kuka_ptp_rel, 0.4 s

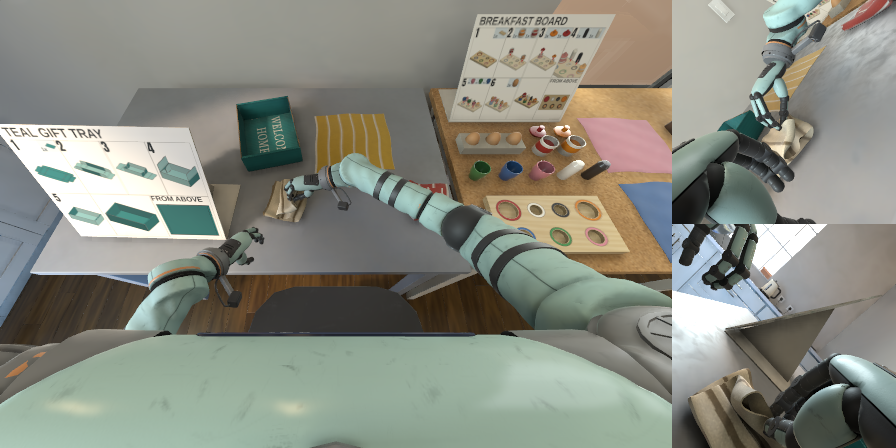R joints 49 14 -56 65 116 -46 -59, 447 124 840, 1 47 -88, 1 88 47, 0, tips 14 36 103, 17 48 106, 3 45 104. L joints -25 32 -15 144 33 -68 28, 277 204 868, 17 -6 -98, -92 34 -18, 36, tips 13 -15 104, 18 -64 105, 3 -64 105. Torso joints 296. Base. Head 0 60. Camera 94 1 1403, 43 0 -90, 0 -100 0

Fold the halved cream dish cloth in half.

R: PTP_REL {A1 0.09, A2 5.37, A3 -1.09, A4 7.52, A5 -2.26, A6 1.38, A7 5.80}
L: GRIP(36.0)
